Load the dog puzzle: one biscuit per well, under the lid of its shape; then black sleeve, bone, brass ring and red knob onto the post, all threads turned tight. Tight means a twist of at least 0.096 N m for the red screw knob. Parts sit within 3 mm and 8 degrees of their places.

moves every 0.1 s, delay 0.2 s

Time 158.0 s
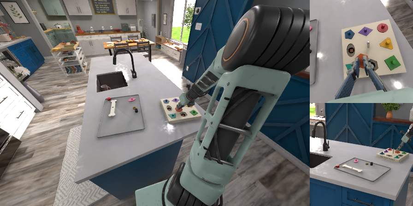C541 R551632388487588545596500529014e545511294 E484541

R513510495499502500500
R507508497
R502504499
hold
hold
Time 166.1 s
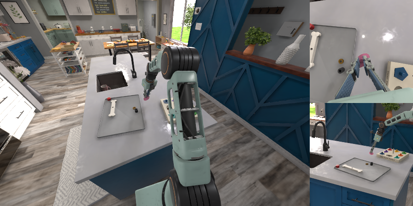C541 R486629422479594528579499562014e518529326 E484541

R550502479500481500500
R551503479499481500500
R549504480499481499500
R544507482500481499500
R537508485500482500500
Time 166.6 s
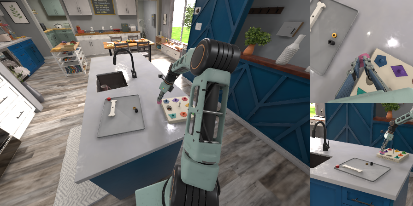C541 R516630410470594518549499587014e543525319 E484541

R530510488500484500500
R523511491500487500500
R514511494500491499500
R507509497500495499500
R502505499
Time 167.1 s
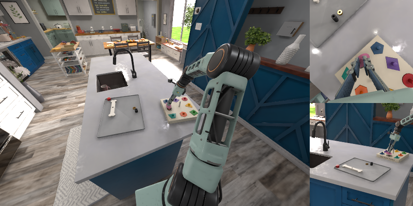C541 R530635404467594510526499597014e553528319 E484541

R500501500500499500500
R500500500
hold
hold
R500504500
R500508500
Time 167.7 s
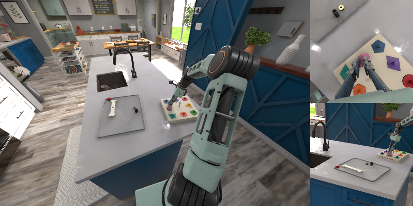C541 R531636404467594509522499597014e554529320 E484541

R499510500
R499509500
R500507500
R500506500500499500500
hold
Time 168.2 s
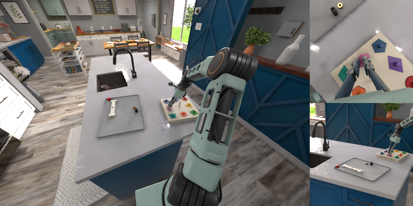C541 R531640404467594509523499597014e555531321 E484541

hold
R500502500500500500510
hold
hold
hold
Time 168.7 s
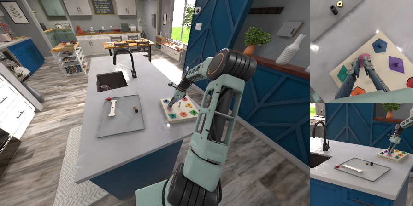C541 R531642404467594508522499598018e555531322 E484541

R500498500
R500492500
R498485500
R490479500499502498500
R479478499499505497516
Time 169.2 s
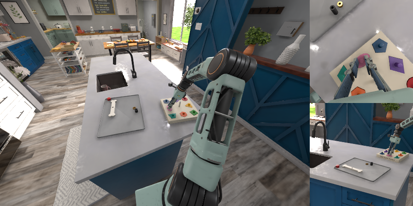C541 R531641403467594508522499598024e555531322 E484541

R466482499499508496500
R457488498498510495500
R451493498497510494500
R450496498497510494500
R450499498498511494500
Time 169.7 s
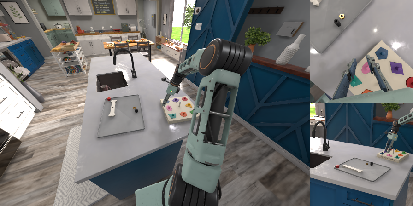C541 R515631403475596510534500594040e539523318 E484541

R450501498498511495500
R450504499497510495500
R451507499496510495500
R452509499497511495500
R456510498497511495500
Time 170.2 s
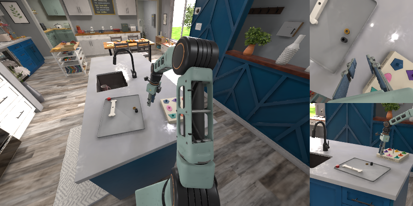C541 R487631402487599508552500585040e520525322 E484541

R461511499496511495500
R467512500496510496500
R475512500497509496500
R483512500498508497500
R490511500498506499500
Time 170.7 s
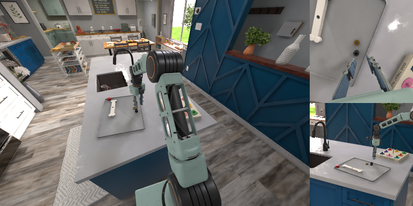C541 R466637401497600503568500573040e504534327 E484541

R495509500499503499500
R498505500
R499501500500500500500
hold
hold
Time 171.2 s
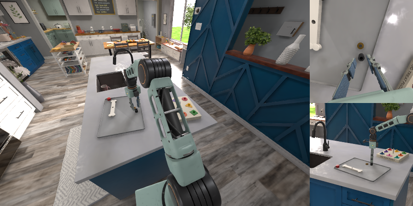C541 R462641401501600501573499568040e500538329 E484541

R500507500
R501513500
R501515500
R500511500
R500508500
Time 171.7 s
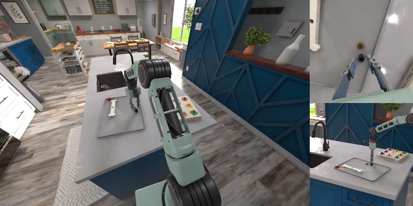C541 R462645401500600500573499568040e500539330 E484541

R500505500
hold
hold
R500500500500500500460
hold
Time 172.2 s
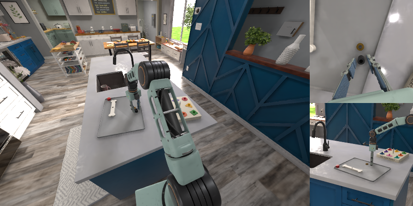C541 R462648401500600500573499568040e500540331 E484541

hold
hold
hold
hold
hold
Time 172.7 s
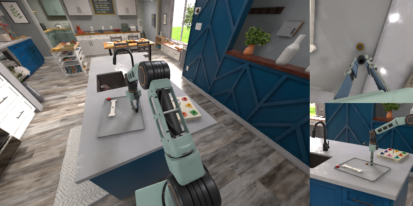C541 R462648401500600500573499568024e500540331 E484541

hold
R500492500
R502484500
R507475500
R514470501500501500500
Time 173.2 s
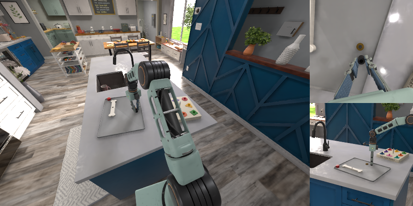C541 R462646401500600501573499568024e500539330 E484541

R525468502
R535469503499501500500
R543472503499502500500
R546477503
R548481504500501500500
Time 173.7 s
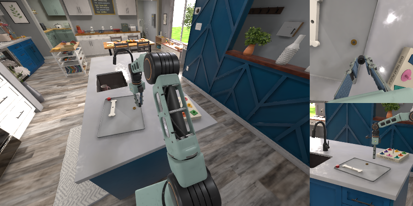C541 R473631402500600501574499567024e507532326 E484541

R549484504500501500500
R550487503
R551489504500501499500
R552491505500502499500
R552493504
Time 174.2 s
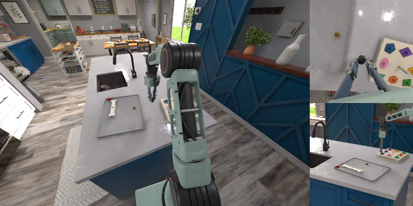C541 R501621404500600500575500566024e521525322 E484541

R551495504500501500500
R551497504500501500500
R550499504500501499500
R548502503500501499500
R542504503500502499500
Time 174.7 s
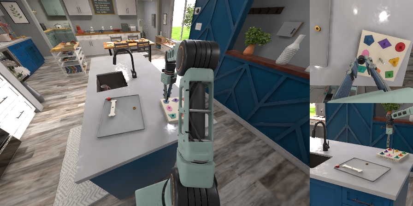C541 R527618406500600500577500564024e529524321 E484541

R537505503
R528507502
R521509502
R513508501
R506507501500501500500
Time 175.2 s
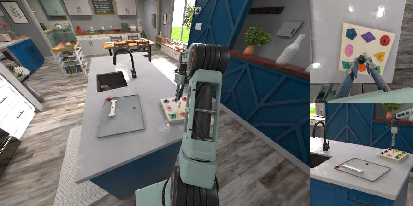C541 R548620408501600500578500562024e537527324 E484541

R502505500
hold
hold
hold
R500503500
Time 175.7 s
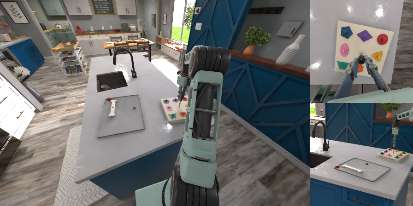C541 R552623408501600500579499562024e539529325 E484541

R500507500
R500509500
R501509500
R501508500
R500508499
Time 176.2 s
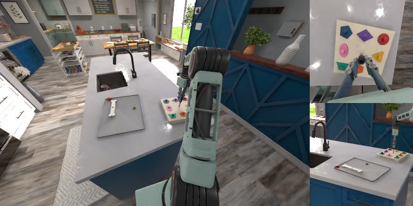C541 R552626408501600500579500562024e539529325 E484541

R500507499
R500506500
hold
hold
hold
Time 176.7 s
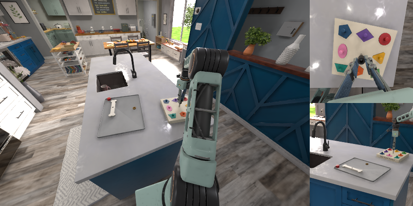C541 R552630408501600500579500562024e539530326 E484541

R500506500
R500512500
R500516500
R500517500
R500516500
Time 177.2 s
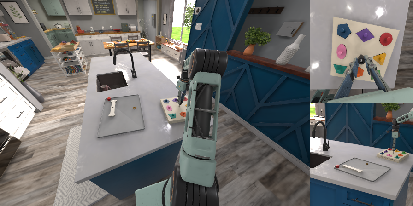C541 R552633408501600500579500562024e540531327 E484541

R500513500
R500509500
R500505500
R500502500
R500501500
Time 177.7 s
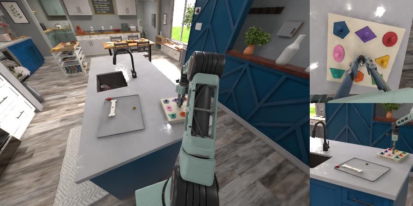C541 R552640408501600500579500562024e540533329 E484541

hold
hold
R500500500500500500510
hold
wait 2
R500496500
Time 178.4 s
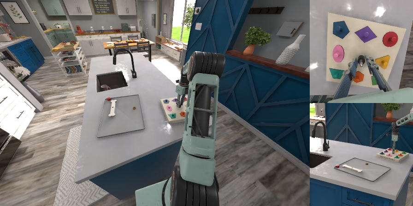C541 R552640408501600500579499562034e540533329 E484541

R500488500
R500477500
R500468500
R494463500500501500510
R483460501501501501500
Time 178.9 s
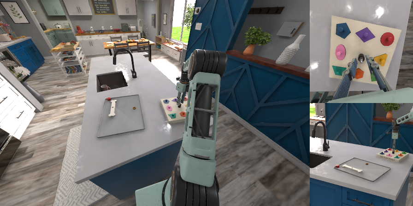C541 R552632408501600500579499562034e540531327 E484541

R469467501501502501500
R457477501502504501500
R450488501502505502500
R448494501502504502500
R447498501502504502500
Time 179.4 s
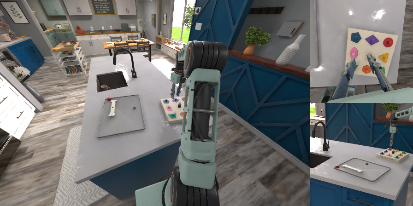C541 R537617408499600503582499558044e534525322 E484541

R446501501502505502500
R448502501502505502500
R448503501503504502500
R447505501503504502500
R448506501503505502500
